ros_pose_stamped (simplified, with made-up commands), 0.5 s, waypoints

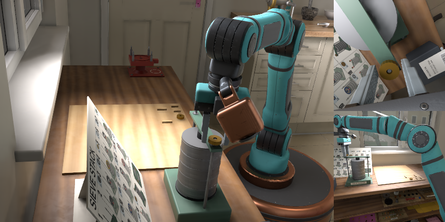R 712 513 250, 0 0 -100, -88 47 0, 38. Camera 1098 1099 647, -37 -82 -44, -93 37 7
pose: {position: {x: 0.7118, y: 0.5126, z: 0.2504}, orientation: {x: 0.516, y: -0.857, z: 0.001, w: 0.001}}
gripper: {position: 0.0384}

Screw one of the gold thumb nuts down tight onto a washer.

pose: {position: {x: 0.7122, y: 0.5125, z: 0.2501}, orientation: {x: 0.919, y: -0.393, z: -0.001, w: 0.003}}
